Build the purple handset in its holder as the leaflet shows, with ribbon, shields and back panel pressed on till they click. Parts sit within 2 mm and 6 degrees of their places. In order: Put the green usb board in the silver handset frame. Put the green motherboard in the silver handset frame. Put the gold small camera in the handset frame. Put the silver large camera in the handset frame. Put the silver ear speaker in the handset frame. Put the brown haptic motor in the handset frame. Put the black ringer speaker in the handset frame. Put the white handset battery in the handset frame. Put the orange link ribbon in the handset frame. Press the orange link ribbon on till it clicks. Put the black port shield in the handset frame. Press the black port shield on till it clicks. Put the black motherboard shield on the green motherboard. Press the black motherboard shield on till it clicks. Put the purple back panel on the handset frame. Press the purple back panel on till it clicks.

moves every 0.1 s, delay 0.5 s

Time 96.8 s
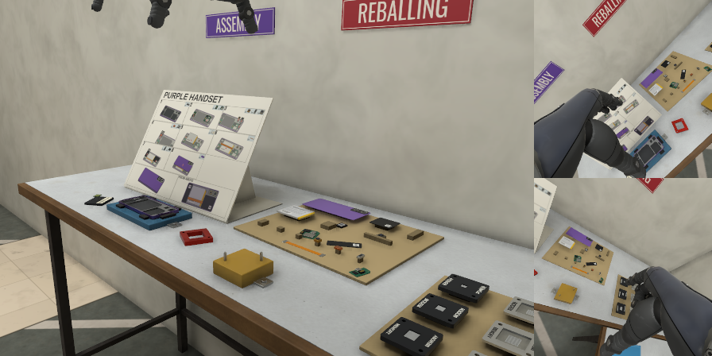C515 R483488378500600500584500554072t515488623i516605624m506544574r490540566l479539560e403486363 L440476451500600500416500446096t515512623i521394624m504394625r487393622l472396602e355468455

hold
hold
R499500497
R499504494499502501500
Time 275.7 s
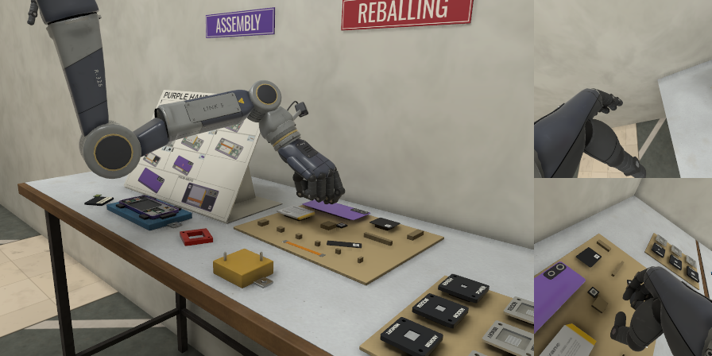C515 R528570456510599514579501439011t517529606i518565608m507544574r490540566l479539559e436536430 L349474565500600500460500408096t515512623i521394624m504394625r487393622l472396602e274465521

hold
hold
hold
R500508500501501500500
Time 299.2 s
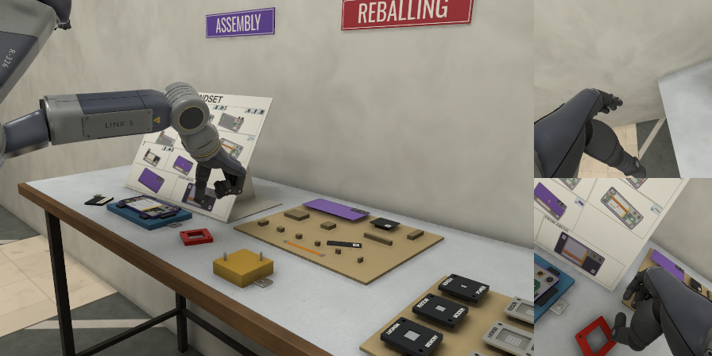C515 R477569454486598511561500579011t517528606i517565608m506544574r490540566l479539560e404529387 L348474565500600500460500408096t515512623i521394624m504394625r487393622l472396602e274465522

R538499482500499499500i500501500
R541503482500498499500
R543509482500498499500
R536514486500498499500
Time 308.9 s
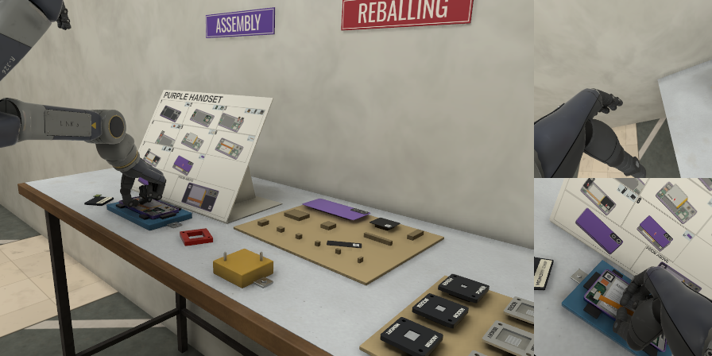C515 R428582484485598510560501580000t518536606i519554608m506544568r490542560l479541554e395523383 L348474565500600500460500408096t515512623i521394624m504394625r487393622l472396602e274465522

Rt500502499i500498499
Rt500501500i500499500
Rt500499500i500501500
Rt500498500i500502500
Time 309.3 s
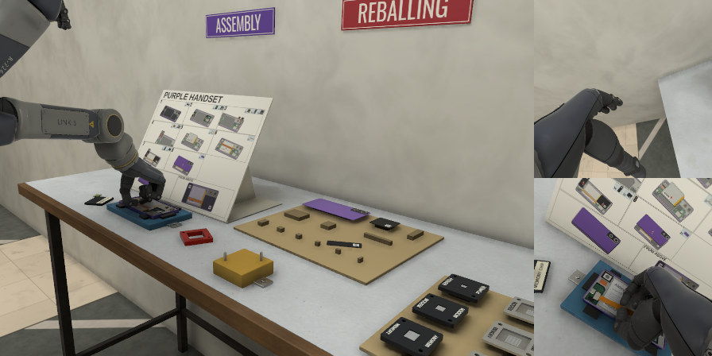C515 R428581483486598510563501578000t518536606i519554608m506544568r490542560l479541554e394523384 L348474565500600500460500408096t515512623i521394624m504394625r487393622l472396602e274465522

Rt500496501i500504500
Rt500496500i499507500m500500502r500500502l500500502
Rt500498500m500499504r500498503l500498503
Ri499504499m500499505r500499505
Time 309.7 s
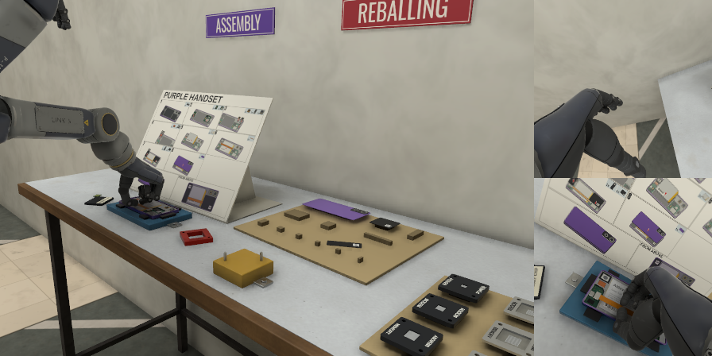C515 R428581484487598511569501572000t518535607i519554609m506544568r490542560l479541554e391522385 L348474565500600500460500408096t515512623i521394624m504394625r487393622l472396602e274465522

Rr500499503l501499503
R501499499m500500502r500500502
R501497498r500500501
R503493496501497500500m500500501r500500501l500500501
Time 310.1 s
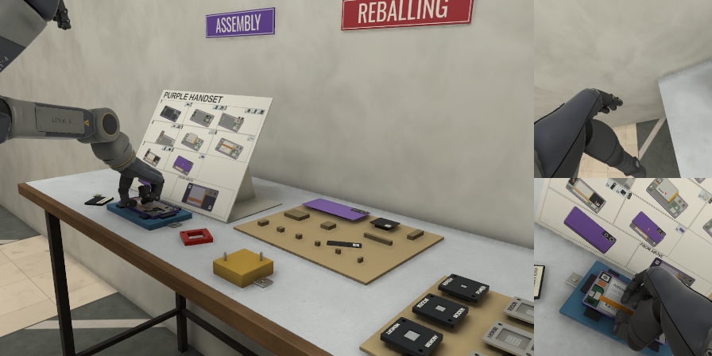C515 R428581483486598511569501572005t518532607i519559608m506544569r490542561l479540555e391522385 L348474565500600500460500408096t515512623i521394624m504394625r487393622l472396602e274465522

R506490494501495500500t500501500r500500501
R510489491500493499500t500503499i500498499m500500499r500500499
R511491489500492499500t500502500i500498500m500501500r500500501
R507495493501494500500t500501499i500498499r500500499
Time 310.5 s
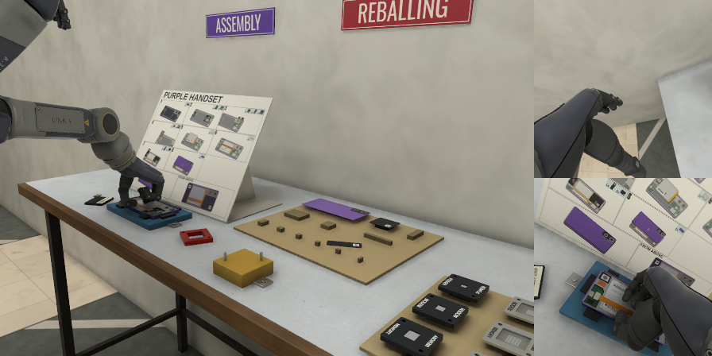C515 R428581484486598511569501572006t518532607i518562608m506543573r490540565l479539558e391522385 L348474565500600500460500408096t515512623i521394624m504394625r487393622l472396602e274465522

Rt500502499i500498499m500500498r500500498l501501498
R501500499500500500500t500501500i500499500m500500501r500500501l500500501
Ri500499500m499500500r500500501l501500500
R498501500t500501501i500498501m500500502l500500501
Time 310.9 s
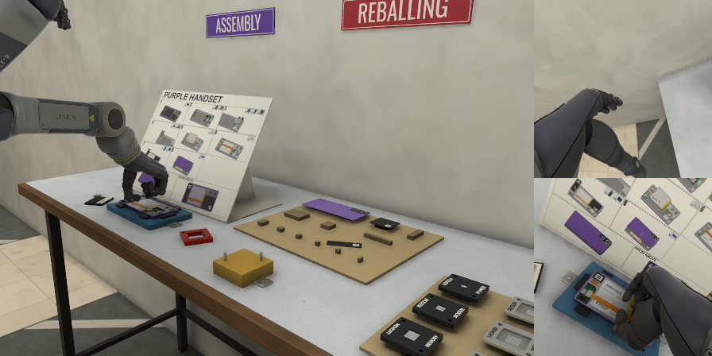C515 R431577481486599510563500578004t518533606i518561607m506543573r490540565l479539559e393522382 L348474565500600500460500408096t515512623i521394624m504394625r487393622l472396602e274465522

R491506506t500503501i501496501m500500501
R486511511
R490510509t500503500i501495500
R496507503t500502500i500495500
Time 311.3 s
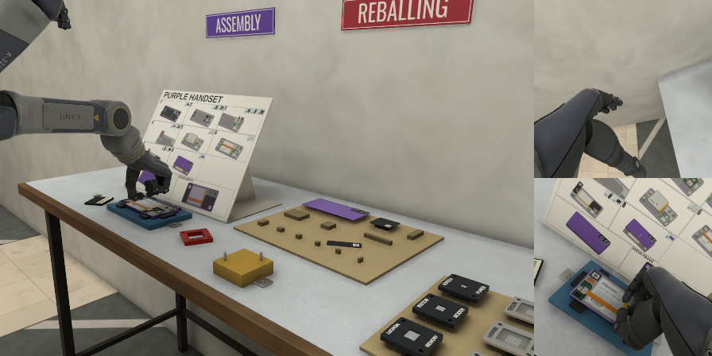C515 R433576480486598511560500580002t518535606i518560607m507543573r490540565l479539559e395521380 L348474565500600500460500408096t515512623i521394624m504394625r487393622l472396602e274465522

R499507499500500500500t500502500i500495500
R500509498t500503500
R501512498t499504500
R501515498
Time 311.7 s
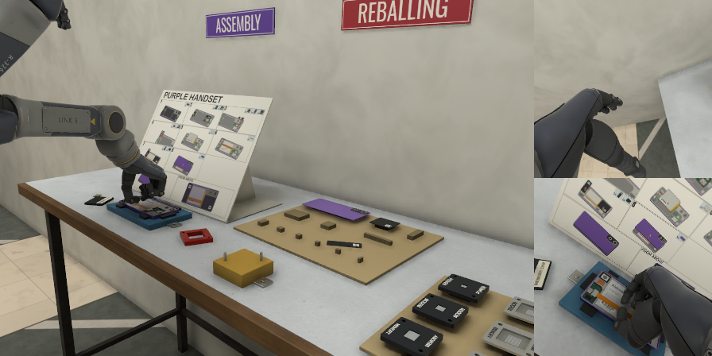C515 R429579482486598510560500580000t518537607i519557608m506543574r490540566l479539559e395522382 L348474565500600500460500408096t515512623i521394624m504394625r487393622l472396602e274465522

R501517498t499502501
R501518498
R501518498
Rt500501502
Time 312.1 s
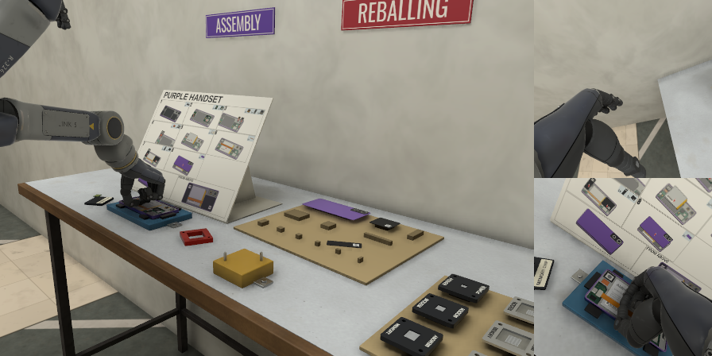C515 R428582484486598511560499580000t518539606i519552608m506543574r490540566l479539559e395523383 L348474565500600500460500408096t515512623i521394624m504394625r487393622l472396602e274465522

Rt500503500i501496499m500500499r500500499
Rt502513493i503487492m500500497r500500497l500500498
R500517497t503522487i505481485l501500497
Rt503523487i504480485m500500497r500500497
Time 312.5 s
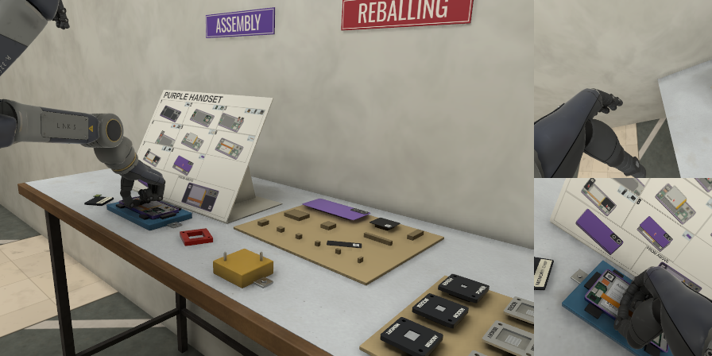C515 R428582484487598512560498580000t518539604i519551606m506543574r490540566l479539559e395523383 L348474565500600500460500408096t515512623i521394624m504394625r487393622l472396602e274465522

Ri504481486m500500497r500500497l501501497
Rm500500497
R500517497m500500497r500500497l500500498
R500518497m500500497r500500497l500500498
R500519497m500500497l500500498
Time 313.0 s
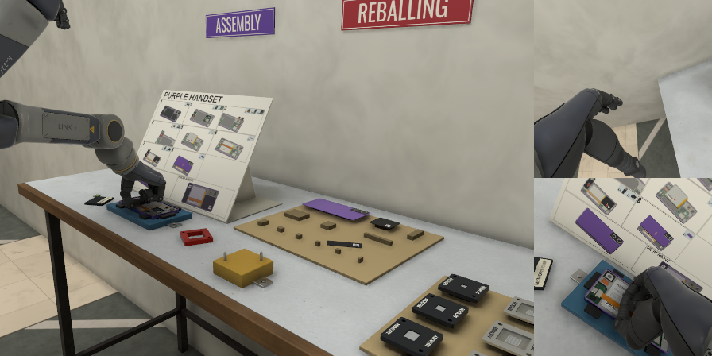C515 R428583484487598512560498580000t519539602i520550604m507543572r490540564l479539558e395523383 L348474565500600500460500408096t515512623i521394624m504394625r487393622l472396602e275465522

Rm500500497r500501497l500501498
Rm500500497l500501498
Rm500501498
Rm500501498r500501499l500501499
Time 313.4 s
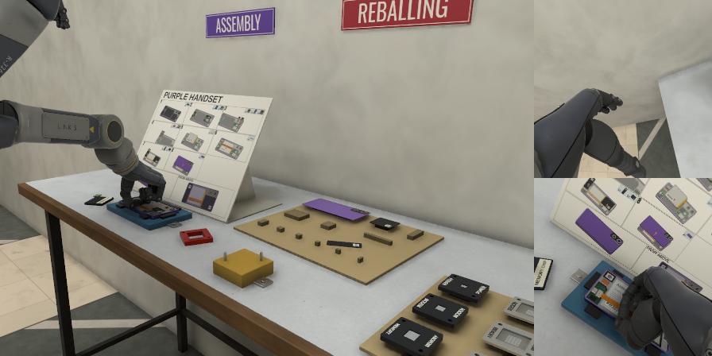C515 R428583484487598513560498580000t519539602i520550605m507544568r490540560l479540554e395523383 L348474565500600500460500408096t515512623i521394624m504394625r487393622l472396602e275465522

hold
R500517497m500501499r500502499
R500511497
R500503497t503522487
R500496497t502516492i503487491m500499503r500499502l500499501
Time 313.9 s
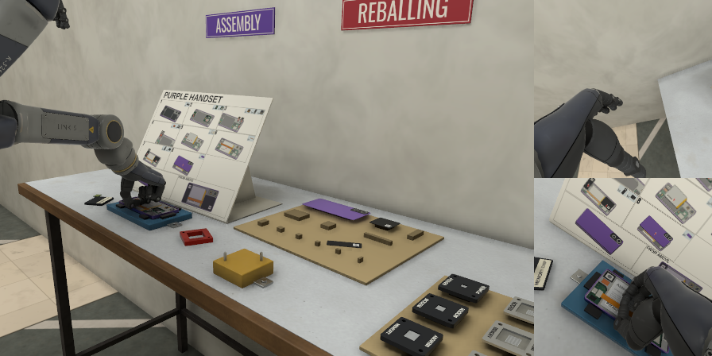C515 R428583484487598513560498580000t519539602i520550604m507544563r490541557l478541551e395523383 L348474565500600500460500408096t515512623i521394624m504394625r487393622l472396602e275465522

R501490496t500504499i500499498m500498507r500499503l501498505
R508485491t500495502i499508501r500498508
R515485485t500493502i499509501r500499505l501499507
R511491489m500500502
R504497496m500500502r499500502l500499502
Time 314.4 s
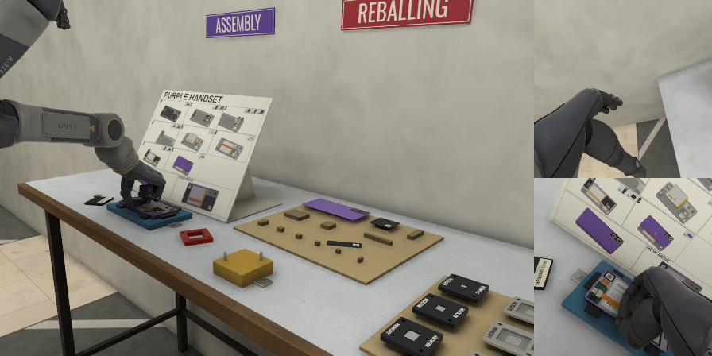C515 R428582484486598511560499580000t518540603i520550606m507545562r490543556l478542551e395523383 L348474565500600500460500408096t515512623i521394624m504394625r487393622l472396602e275465522

Rm500500502l500500501
Rm499500504r500500502
R502499498t499496500i499505500m500500502r500500502
R510490492500499500500t499490502i498509500m500500502
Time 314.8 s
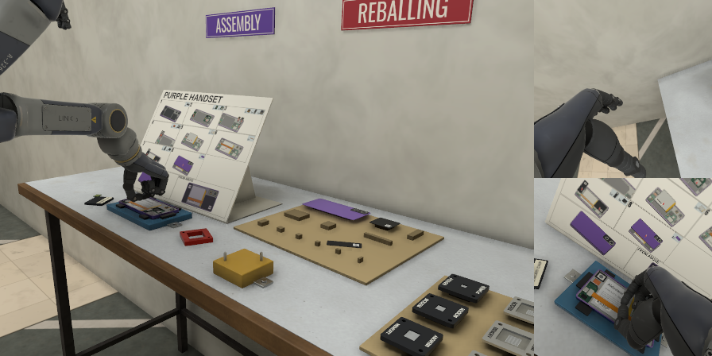C515 R431577480486598510560500580000t518538605i519556607m507543569r491541562l479539556e395522381 L348474565500600500460500408096t515512623i521394624m504394625r487393622l472396602e274465522

R520481486500497500500m500501501
R532483480500495500500t500494500
R542490475500494500500i500502500m500500501
R547495473500494500500t500500499
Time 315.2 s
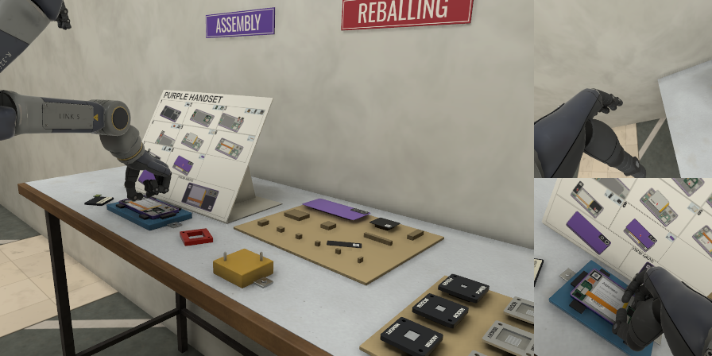C515 R432576480486598510560500580002t518534606i518560608m507543572r490541564l479539559e395521380 L348474566500600500460500408096t515512623i521394624m504394625r487393622l472396602e274465522

R548498472500495500500
R548500472500495500500
R548500472500494499500
R548499473500494499500
